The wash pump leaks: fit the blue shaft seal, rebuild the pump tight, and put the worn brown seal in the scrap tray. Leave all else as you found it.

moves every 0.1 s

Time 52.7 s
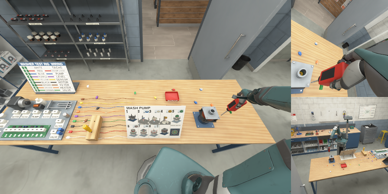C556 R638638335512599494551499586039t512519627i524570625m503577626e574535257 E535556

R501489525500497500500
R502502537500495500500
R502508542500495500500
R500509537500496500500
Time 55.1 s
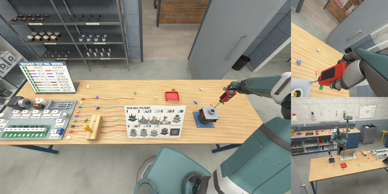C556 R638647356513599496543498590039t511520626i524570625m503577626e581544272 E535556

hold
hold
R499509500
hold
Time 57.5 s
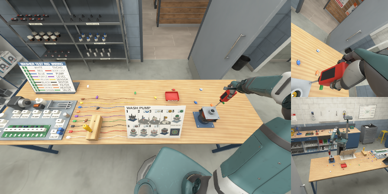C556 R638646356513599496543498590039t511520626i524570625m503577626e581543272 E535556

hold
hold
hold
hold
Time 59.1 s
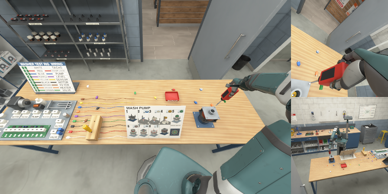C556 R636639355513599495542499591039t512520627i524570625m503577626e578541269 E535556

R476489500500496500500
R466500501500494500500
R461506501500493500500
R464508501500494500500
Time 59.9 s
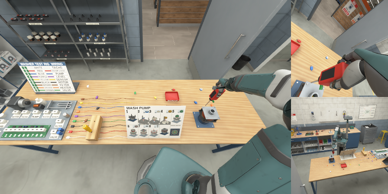C556 R616641355513599497531499595039t512520627i524570625m503577626e570537265 E535556

hold
hold
hold
R498506499500499500500
R497511498
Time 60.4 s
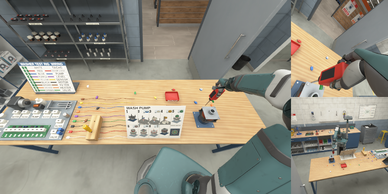C556 R616641356513599497531499595039t512520627i524570625m503577626e570537266 E535556

R498513498
R499511499
R500509499
R500507499
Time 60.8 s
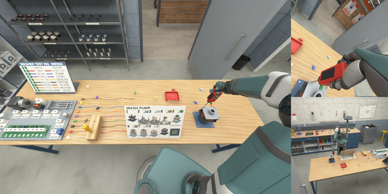C556 R615647355513599497531499595039t512519627i524570625m503577626e571538268 E535556

R500507499
R500509500500500500500
R500509500
hold
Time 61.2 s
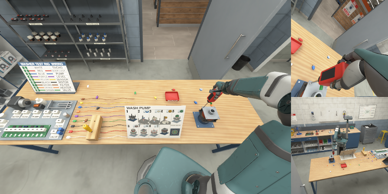C556 R616647356513599498531498595039t511520626i524570625m503577626e572539269 E535556

hold
hold
hold
R499508500
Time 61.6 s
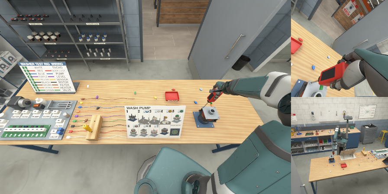C556 R616647356513599497531498595039t511520626i524570625m503577626e572539269 E535556

hold
hold
hold
hold
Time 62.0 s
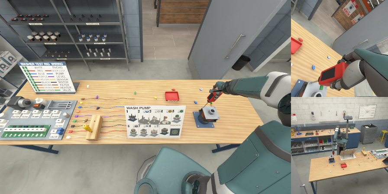C556 R615647356513599497531498595039t511520626i524570625m503577626e572539269 E535556

hold
hold
hold
R500509500
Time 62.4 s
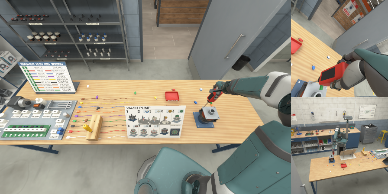C556 R615646356513599498531498595039t511520626i524569625m503577626e572539269 E535556

hold
hold
R499509500
hold
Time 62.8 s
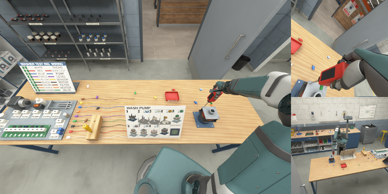C556 R615646356513599497531498595039t511520626i524569625m503577626e572539269 E535556

hold
R500509499
hold
R499509500
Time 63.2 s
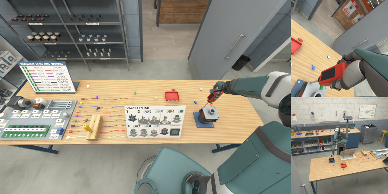C556 R616646356513599498531498595039t511520626i524570625m503577626e572538268 E535556

R499509500
hold
hold
R500509500
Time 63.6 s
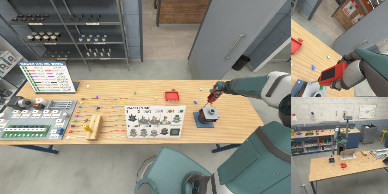C556 R615646356513599498531498595039t511520626i524569625m503577626e572538268 E535556

hold
hold
hold
hold
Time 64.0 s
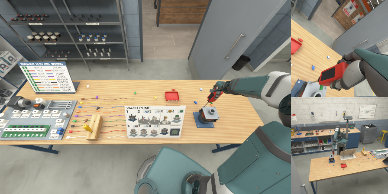C556 R615646356513599498531498595039t511520626i524570625m503577626e572538268 E535556

hold
hold
hold
hold
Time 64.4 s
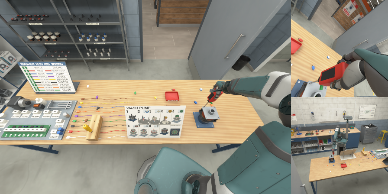C556 R615646356513599498531498595039t511520626i524570625m503577626e572538268 E535556

hold
hold
hold
hold
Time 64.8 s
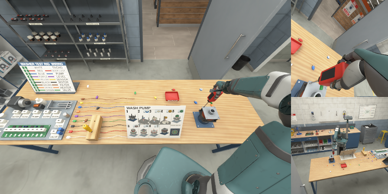C556 R615646356513599498531498595039t511520626i524570625m503577626e572538268 E535556

hold
hold
hold
hold
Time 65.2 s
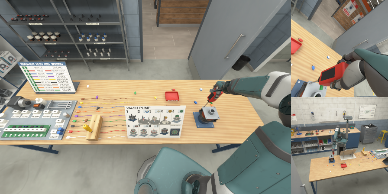C556 R615646356513599498531498595039t511520626i524570625m503577626e572538268 E535556

hold
hold
hold
hold
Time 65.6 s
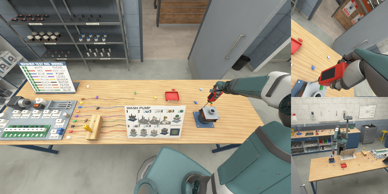C556 R615646356513599498531498595039t511520626i524570625m503577626e572538268 E535556

hold
R499500500
R499491500
R497478500500499500500
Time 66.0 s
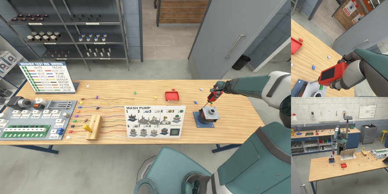C556 R615645355513599497531499595039t512520627i524570625m503577626e571538266 E535556

R491467498
R478468496500496500500
R466475496500494500500
R456481496500492500500
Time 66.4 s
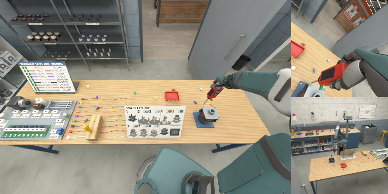C556 R607633354513599498526499597039t512520627i524570625m503577626e565533259 E535556

R450484495500490500500
R446485494500489500500
R445485495500489501500
R445485495500489501500
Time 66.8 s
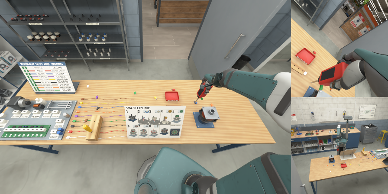C556 R586626352514599500511498599039t512520627i524570625m503577626e558530249 E535556

R445485495499488501500
R445485495499488501500
R444484495500488501500
R444485495500487501500
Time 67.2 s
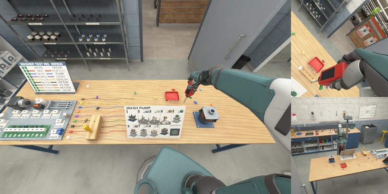C556 R564620349514599502494499600039t512520627i524570625m503577626e553528241 E535556

R444486495499487500500
R443488495499487501500
R442490495499487501500
R442493494500486500500
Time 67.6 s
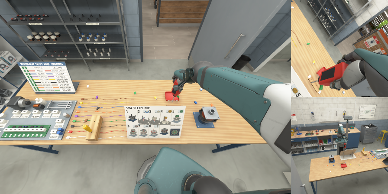C556 R544616347513599503477500597039t512520627i524570625m503577626e552528237 E535556

R442495494500486500500
R441497494500487501500
R441499494499487501500
R441500493499487500500
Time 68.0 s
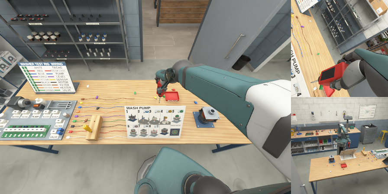C556 R519614345512599506456500590039t512520627i524570625m503577626e550528239 E535556

R441500493500487500500
R441499493500487501500
R441499493500488501500
R441499493500488501500
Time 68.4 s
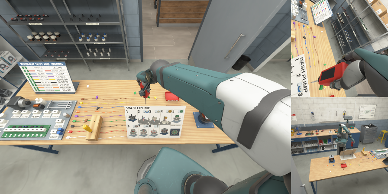C556 R496614343511599508440501580039t512520627i524570625m503577626e546529244 E535556

R442500492500489501500
R442501492500489501500
R442502492500489501500
R443506493500490500500
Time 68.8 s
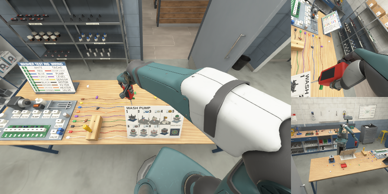C556 R472615340510599509428501570039t512520627i524570625m503577626e539531251 E535556

R444511493500491501500
R446518493500492501500
R448523493500492501500
R451527493501493501500
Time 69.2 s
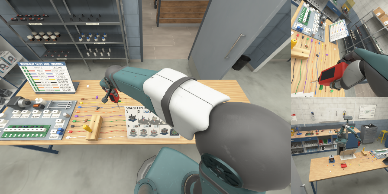C556 R453621338509599510421501561039t512520627i524570625m503577626e527536258 E535556

R452529493501493501500
R453530494500493501500
R453530494500494501500
R453530494501494501500
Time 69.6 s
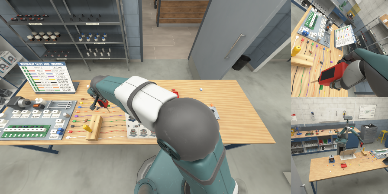C556 R431635336508599511415501552039t512520627i524570625m503577626e514545265 E535556

R453530494501494501500
R454530493501495501500
R454530494500495501500
R455529494501495501500
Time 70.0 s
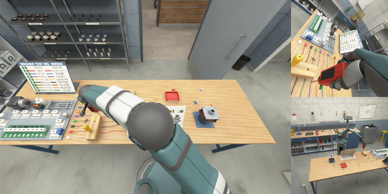C556 R412647334506599512411500545039t512520627i524570625m503577626e501557270 E535556

R456528494501496502500
R464523496501497502500
R473518496500497501500
R485509498
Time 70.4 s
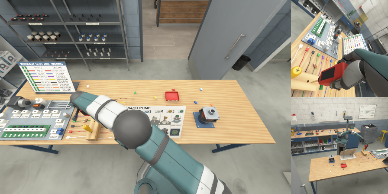C556 R397657332505599512408499540039t512520627i524570625m503577626e491571272 E535556

hold
R500499499
hold
hold
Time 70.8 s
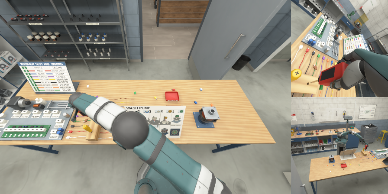C556 R395658332504599512408499540039t512520627i524570625m503577626e489573272 E535556

R500501499
R501503499
R502505499
R501504499
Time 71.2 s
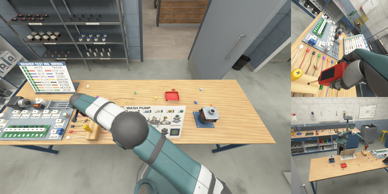C556 R395660331504599512408499540039t512520627i524570625m503577626e489573272 E535556

R501504499
R501504499
R501504499
R501504499
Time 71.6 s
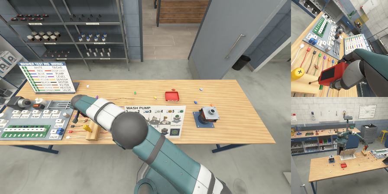C556 R396662331504599512408499540039t512520627i524570625m503577626e489574273 E535556

R501505499
R501505500
R500504500
R500504500
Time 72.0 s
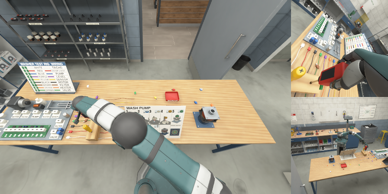C556 R396665331504599512408499540039t512520627i524570625m503577626e489575273 E535556

R500504500
hold
R501499500
hold
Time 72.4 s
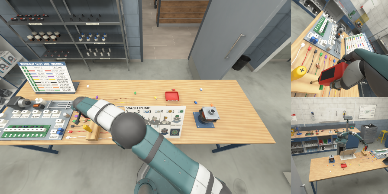C556 R396666331504599512408499540039t512520627i524570625m503577626e488576273 E535556

hold
hold
R500509499
R501520499
R501527500
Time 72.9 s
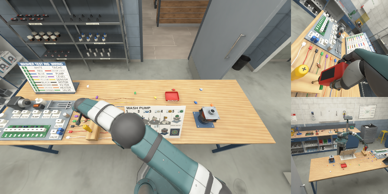C556 R395671331504599512408499540039t512520627i524570625m503577626e487578274 E535556

R500526500
R500520499
R501513499501499500500
R501506500
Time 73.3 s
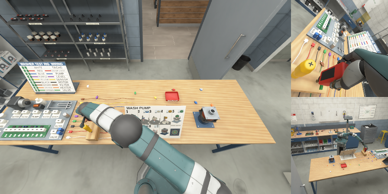C556 R396680331504599513408499539039t512520627i524570625m503577626e486583275 E535556

R501501500500500500500
hold
hold
hold
hold
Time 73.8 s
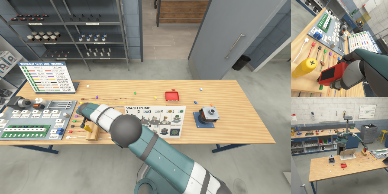C556 R396680331504599513408499539039t512520627i524570625m503577626e485583275 E535556

R500499500t504520497i499490498m501490498
Rt501500500i500499500m500499500
Rt499498500i500502500m500502500
Rt498496500i500504500m499504500
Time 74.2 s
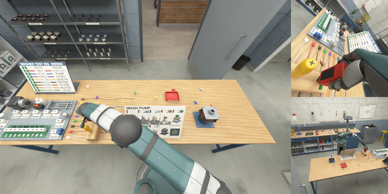C556 R395680331504599513408499539044t513517627i524572626m503578626e485584275 E535556

Rt500489498i500510500m500510500
Rt502479496i500522499m502522499
Rt502481497i500521499m503521499
Rt502489499i499513500m503511499
